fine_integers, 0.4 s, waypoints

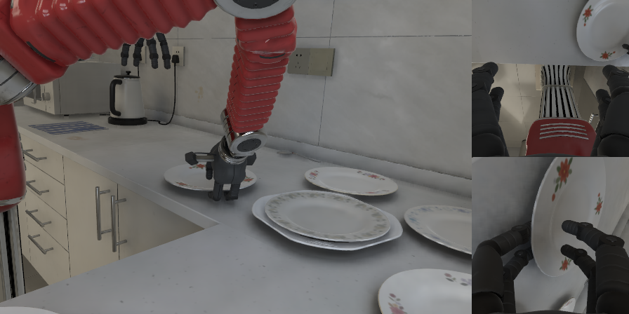R 481 -219 849, 36 63 -69, 34 59 73, 29, tips 19 -23 147, 18 22 146, -18 22 146, -18 -22 146. L 467 67 1111, 0 0 -100, 0 -100 0, 126, tips 18 74 147, 18 -74 147, -18 -74 147, -18 74 147. Camera -79 -808 1120, 70 67 -24, 70 -71 5
48072,-21925,84936,6979,26165,11298,2922,1852,-2288,14707,1842,2235,14637,-1842,2187,14620,-1842,-2213,14647,46706,6710,111083,-31413,-17,16,12610,1842,7400,14657,1842,-7403,14656,-1842,-7404,14656,-1842,7408,14654

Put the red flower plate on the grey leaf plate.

48138,-21744,84672,6991,26147,11331,2482,1852,-2215,14609,1842,1835,14637,-1842,1787,14620,-1842,-2300,14700,46715,6695,111079,-31414,-17,11,12610,1842,7400,14657,1842,-7403,14656,-1842,-7404,14656,-1842,7408,14654
